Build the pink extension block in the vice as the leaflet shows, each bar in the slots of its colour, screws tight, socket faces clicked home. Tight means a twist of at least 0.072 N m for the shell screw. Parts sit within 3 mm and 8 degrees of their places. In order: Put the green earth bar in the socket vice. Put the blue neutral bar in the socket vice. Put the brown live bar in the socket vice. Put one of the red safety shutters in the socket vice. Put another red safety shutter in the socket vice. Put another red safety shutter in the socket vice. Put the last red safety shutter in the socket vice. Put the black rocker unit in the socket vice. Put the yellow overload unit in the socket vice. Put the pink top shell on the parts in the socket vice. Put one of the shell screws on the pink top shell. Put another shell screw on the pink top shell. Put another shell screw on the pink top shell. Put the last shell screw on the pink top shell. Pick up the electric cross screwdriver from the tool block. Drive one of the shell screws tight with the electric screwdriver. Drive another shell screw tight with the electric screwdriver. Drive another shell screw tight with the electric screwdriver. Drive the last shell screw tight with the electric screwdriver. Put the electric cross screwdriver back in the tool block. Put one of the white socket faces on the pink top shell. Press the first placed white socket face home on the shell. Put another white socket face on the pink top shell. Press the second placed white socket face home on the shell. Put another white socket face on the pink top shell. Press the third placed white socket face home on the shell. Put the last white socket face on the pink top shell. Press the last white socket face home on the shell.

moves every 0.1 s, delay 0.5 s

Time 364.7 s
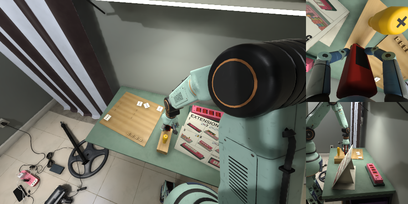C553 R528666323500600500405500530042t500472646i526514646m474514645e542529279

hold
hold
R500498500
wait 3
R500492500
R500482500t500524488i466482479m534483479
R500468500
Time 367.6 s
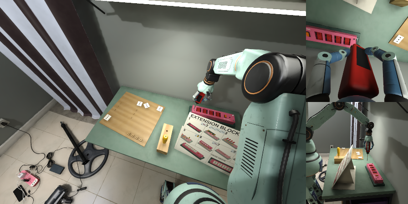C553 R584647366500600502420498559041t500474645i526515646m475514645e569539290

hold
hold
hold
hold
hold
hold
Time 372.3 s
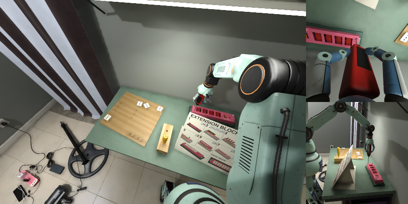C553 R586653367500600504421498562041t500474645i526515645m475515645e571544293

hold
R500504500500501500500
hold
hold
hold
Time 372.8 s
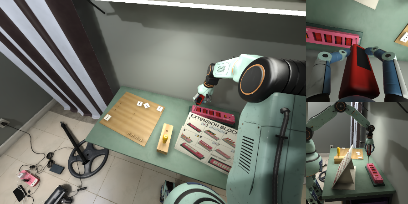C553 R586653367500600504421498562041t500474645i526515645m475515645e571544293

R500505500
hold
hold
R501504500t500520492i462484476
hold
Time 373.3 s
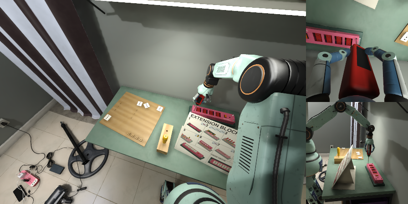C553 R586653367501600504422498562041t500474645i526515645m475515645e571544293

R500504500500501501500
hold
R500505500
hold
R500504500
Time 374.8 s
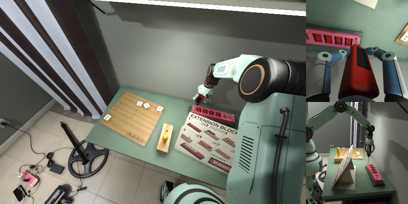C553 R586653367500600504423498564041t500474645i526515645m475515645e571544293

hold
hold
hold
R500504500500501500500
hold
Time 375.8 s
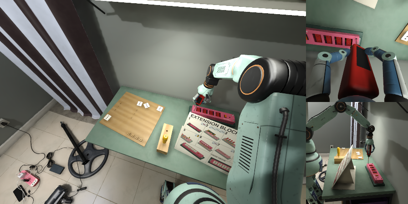C553 R586654367500600503423498564041t500473645i526515645m475515645e571544293

R500499500500500500500i459489477m534480476
Ri456491476m531477476
hold
Ri452495476m527474477
Rt501517493i452496475m527473477
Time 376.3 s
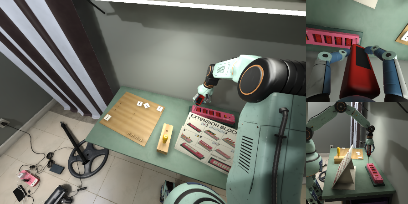C553 R586654367500600503423498564041t500474645i529512645m478517645e571544293

R500499499501500500500t501517493i452497475m526472477
R500497499501497500500t501517493i451498475m526471477
R500496500501494500500
R500496500501493500500t501517493i451498475m526472477
R500495500501493500500t501518493i452498475
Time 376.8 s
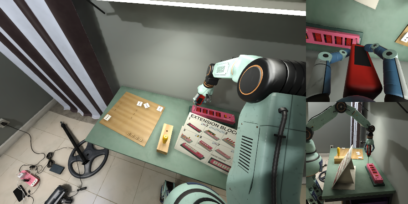C553 R586654367500600503422499562041t500475645i533509645m483521644e571544293

R501495500501493500500t501518493i453498475
R501496500501492500500t501518493i454497476m528474477
R500496501501492500500t501518492i456496476m529476477
R500495501500492500500t501517493i458495478m529477478
R500495501500492500500t501517493i460495479m530479479
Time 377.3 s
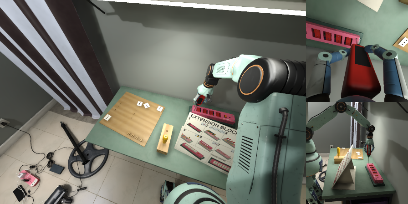C553 R586654367501600503415499553041t500474645i531512645m480517645e571544293

R500495501501492500500t501516493i462494479m531480479
R500495501501492500500t501516493i463492479m532482479
R500492501501494500500t501515494i464490479m534483479
R500486501
R502481506501500501500t500521489i476480484m533488483
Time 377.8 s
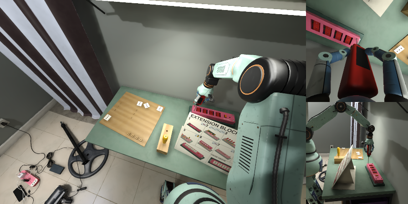C553 R586653367501600503407500537041t500473646i525516645m474513645e571544293

R506485513500500502500t500521490i481479487m536491484
R509493521i483479488m537492484
R509500524500501502500t500522489i478481486m536489482
R507505518i473482483m533486482
R504507509i469484482m530484483
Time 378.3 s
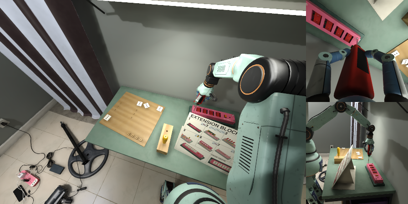C553 R586651368501600504403500524041t500473646i518520644m468508645e571543292

R501505502
Ri469485482m530483483
hold
hold
hold
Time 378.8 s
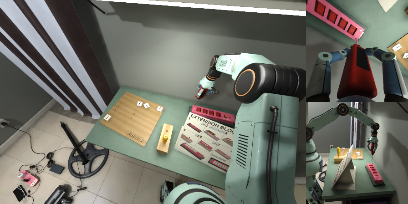C553 R590648377498600503403497525040t500474645i525515645m473513646e573551297

Ri469484482m531483482
hold
hold
R501501501
R501503501i471484483m533485482
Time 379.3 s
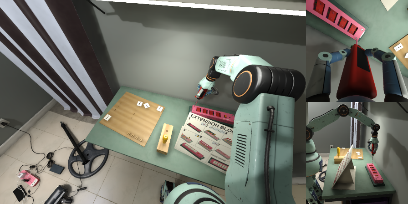C553 R590650378498600504403497525040t500474645i523516645m472511646e574552298

hold
R500500500
hold
hold
hold
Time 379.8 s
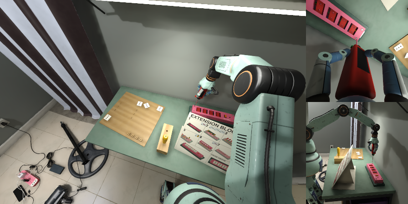C553 R590650378498600504403497525041t500474645i521517645m470510646e574552298

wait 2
R501500500
R501502500
R501504500
R500505500
R500504500t500521490i472485483m534485482
R500505500
hold
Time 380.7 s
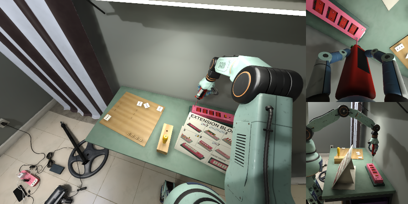C553 R590651378498600504403497525041t500474645i521518645m470510646e574553298

hold
Ri472484483m535485481
hold
R499504500
hold
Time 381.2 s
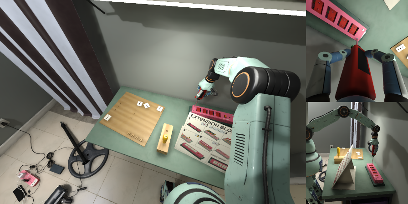C553 R591653379498600504403497525041t500474645i520518644m469510645e574554299

hold
R500504500500501500500
hold
hold
Rm536486480
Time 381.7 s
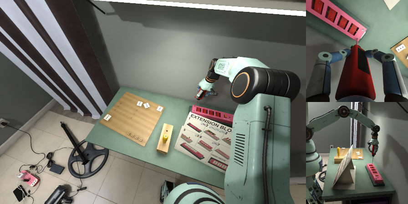C553 R591653379498600504403497525041t500474645i520518644m469510645e574554299

hold
R500504500
hold
Ri471484482
hold
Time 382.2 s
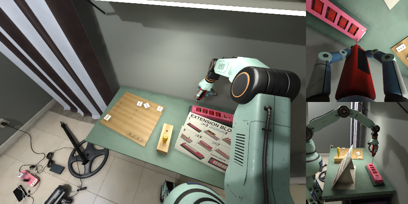C553 R591653379498600504403497526041t500474645i520518644m469510645e574554299

R500505500
R500504500500501500500
hold
hold
R499504500
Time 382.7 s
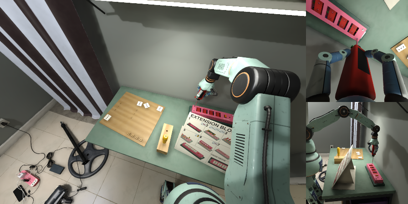C553 R591653379498600504403497526041t500474645i520518644m469510645e574554299

hold
R500505500
hold
R500504500m537487480
hold
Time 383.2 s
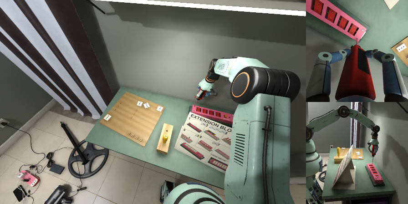C553 R591653379498600504404497527041t500474645i520519644m469510645e574554299

R500504500500501501500
hold
hold
R499505500
hold
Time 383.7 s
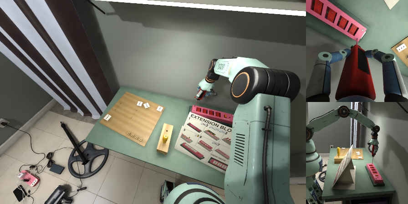C553 R591654379498600504404497527041t500475645i520519644m469510645e574554299

hold
R500504500
hold
R499504500500501500500
hold
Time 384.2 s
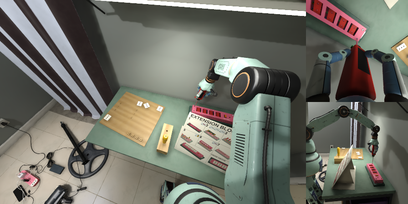C553 R591654379498600504404496527040t500475645i520519644m469510645e574554299

hold
R500504500
hold
R500505500
hold
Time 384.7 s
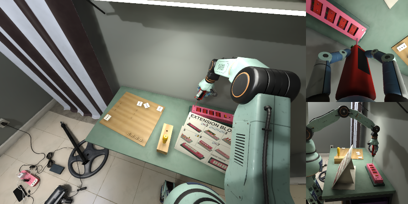C553 R590654378498600504404497528041t500475645i520519644m469510645e574554299

Rt500520491m538487479
hold
hold
hold
R500504500499501500500
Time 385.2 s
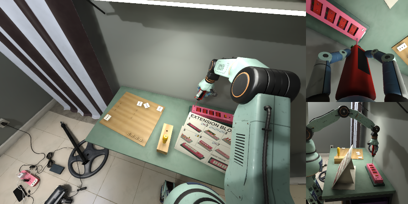C553 R591654379498600504404497528040t500475645i520519644m469510645e574554299

hold
R500499501500500500500i467485480m536484479
hold
R500500500i463489480m532479479
hold
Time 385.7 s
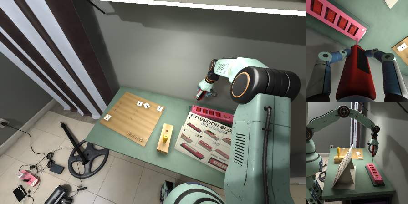C553 R591654378498600504404497528040t500474645i522517645m471512645e574554299

Ri462490478m532479479
Ri461488477m533479478
Rt500521490m534479477
Rm535480477
R500499500500499500500
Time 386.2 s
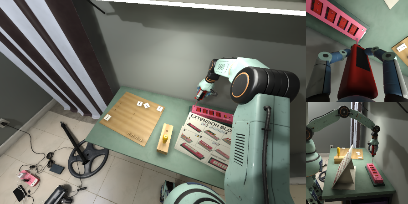C553 R591654378498600504404497527040t500474645i525515645m474513645e574554299

R500498500500495500500i464487478
R500497501501491500500
R500496500501489499500
R500494500501491499500i468485480m538485478
R500488500501495500500t501520491i470485481m538487479
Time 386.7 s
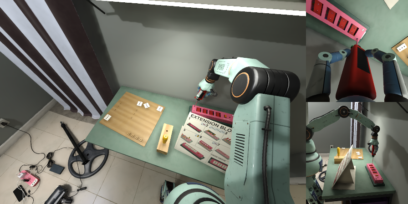C553 R591654378498600504404497527040t500474645i521518644m471510645e574554299

R504487498
R515488494500502500500t500519491i473484482m539489480
R527491490500505500500
R541494486500506500500
R550497483500507500500t500519492i474484483m540490479
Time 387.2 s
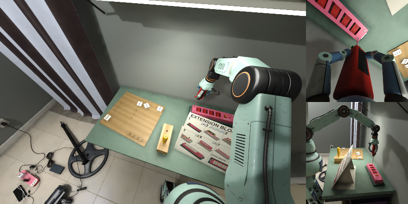C553 R591652378498600504401498512041t500475645i517520644m467507645e574553299

R555499482500508499500
R556499481501508499500
R556498480501508499500i473483483m539490480
R556498480500508499500t500518492m539491481
R555499481500508499500i474484484
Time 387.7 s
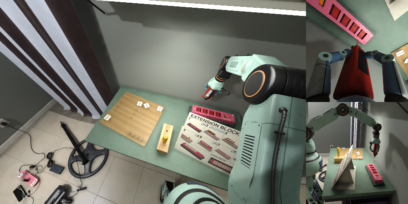C553 R605648374498600505402497518041t500475645i517520644m467507645e579550295

R553499482501508499500
R549499484501507499500i474484484m538491481
R543500485500506499500
R534502488500505499500
R524504492501504499500
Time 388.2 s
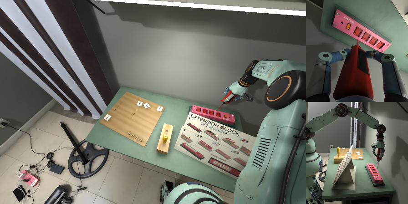C553 R635647364500600506406498533041t500474645i518519644m468508645e593552290

R512506496
R504506498t500517492m539490480
R500503500500500500500
R500500500
hold
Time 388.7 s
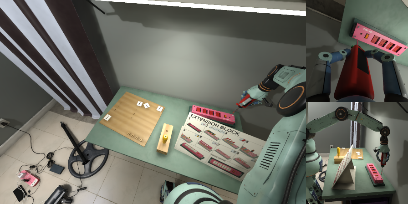C553 R658648356501600506410498543041t500474645i519519644m469509645e605558287

Ri472484482m539489479
hold
hold
hold
R500501499
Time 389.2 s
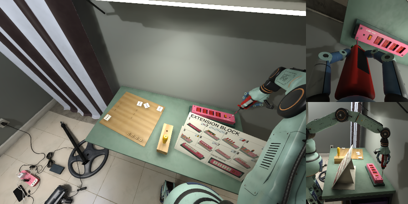C553 R660650355501600507410498544041t500474645i520518645m469510645e607560287

R500502498
hold
hold
R500499500
hold
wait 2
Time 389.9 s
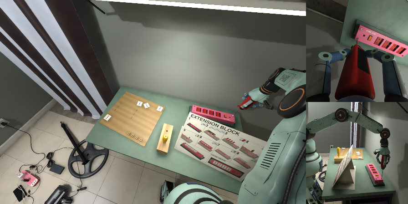C553 R660651355501600507410498544041t500474645i520518645m470510645e607560286

hold
R500501500
R500504500
R500505500
R500505500
R500505500
R500505500i470484482m540489478
R500505500t500518492i470484481m541488477
Rt500519492i469483480m541488476
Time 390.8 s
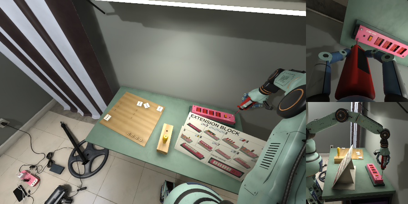C553 R660653355501600507410498544041t500474645i520518645m470510645e608560287

hold
R500505500499501500500m540488478
hold
hold
hold
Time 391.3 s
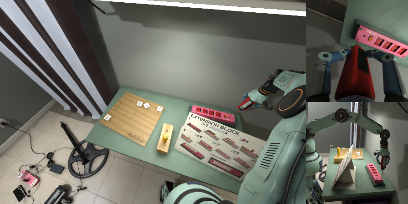C553 R661653355502600507410498544040t500475645i520518644m470510645e608561287

hold
hold
hold
hold
R500505500500501500500
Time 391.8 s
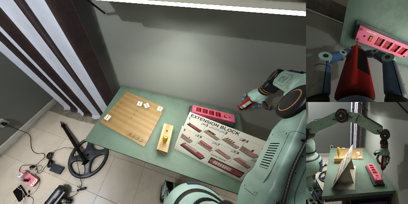C553 R661653355502600507411499545040t500475645i520518644m470510645e608561287

hold
hold
hold
hold
hold
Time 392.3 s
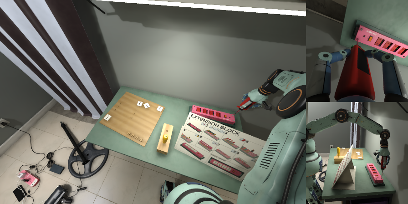C553 R661653355502600507411499545040t500475645i520518644m470510645e608561287

Rt500518492m540489478
hold
R500505500
hold
R500505500500501501500
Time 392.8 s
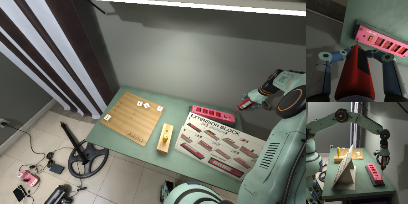C553 R661653355502600507411499546040t500475645i520518644m470510645e608561287

hold
hold
hold
hold
hold
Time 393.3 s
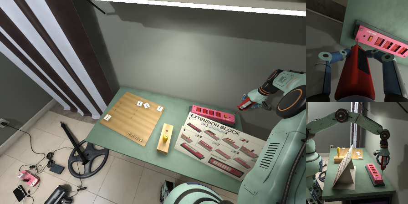C553 R661653355502600507411498546040t500475645i520518644m470510645e608561287

hold
hold
R500505500500501500500
hold
hold
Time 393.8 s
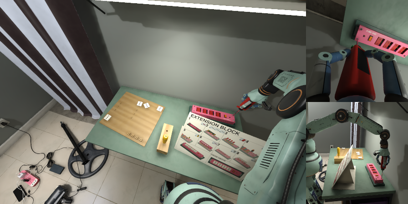C553 R661653355501600507411498546040t500475645i520518644m470510645e608561287

hold
Ri468484480
hold
hold
R500505500
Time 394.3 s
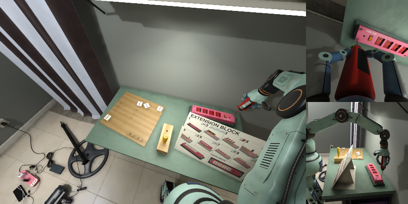C553 R661654355502600507412498547040t500475645i520518644m470510645e608561287

hold
R500505500499501500500
hold
hold
hold
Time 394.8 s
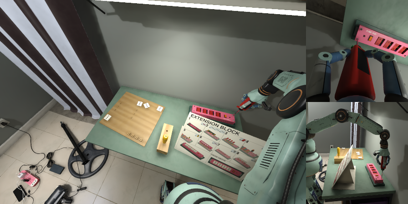C553 R661654355502600507412498547040t500475645i520518644m470510645e608561287

hold
R500505500t500517493
hold
hold
R500504500500501500500
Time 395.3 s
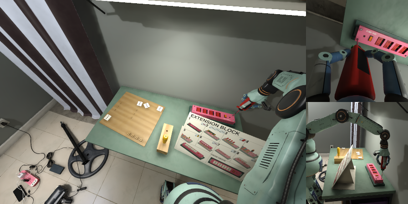C553 R661654355502600506412498548040t500475645i520518644m470510645e608561287

hold
R500505500
hold
Ri468485481m541488477
R501500500500500500500i466487480m541484474
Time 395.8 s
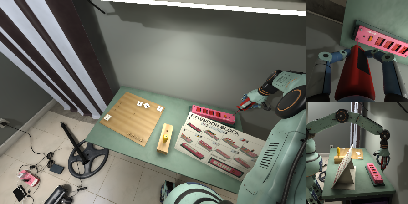C553 R661654355502600507412498548040t500475645i520518644m470510645e608562287

R501500500
Rt500516493i458494478m534475475
R500500499i454499477m529471475
Ri453501477m528469475
Rt501515494i453503478m526469477
